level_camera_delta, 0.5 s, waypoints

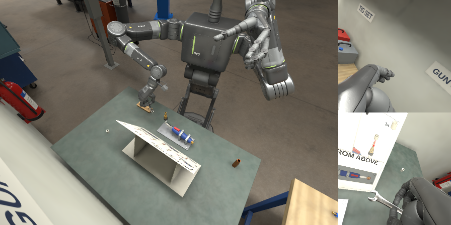R -115 724 622, 9 100 2, -88 8 -47, 0, tips 18 35 107, 19 55 106, 6 44 64, -10 42 58, -21 41 53. L 169 219 392, -83 31 -46, -47 4 88, 96, tips 15 12 123, 21 -106 124, 4 -106 125, -13 -107 122, -28 -104 102. Base. Camera 878, 1 79 62, 100 -1 0

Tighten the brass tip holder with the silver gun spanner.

R402527529502569503501t500504498i500497499m500500501r500500500l499501500 L500500499500500500500 B500500500
